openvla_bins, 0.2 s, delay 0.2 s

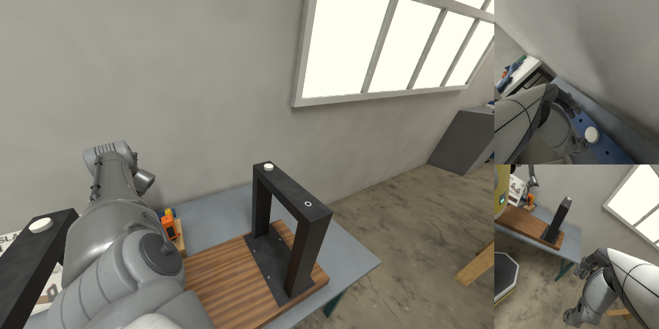R 523 324 -57, 0 86 50, -15 -50 85, 68, tips 12 8 134, 24 93 135, 7 93 135, -12 94 131. L -590 246 876, 0 86 50, 99 -6 10, 47, tips 13 -19 134, 26 -82 135, 7 -82 136, -11 -44 71. Base. Head 45 30. Camera 1416, 0 -87 -50

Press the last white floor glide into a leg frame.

128 128 128 128 128 128 168 128 128 128 128 128 128 128 128 128 128 128 128 128 128 128 128 128 128 116 128 128 128 128 128 128 128 128 128 128 128 128 128 128 128 128 128
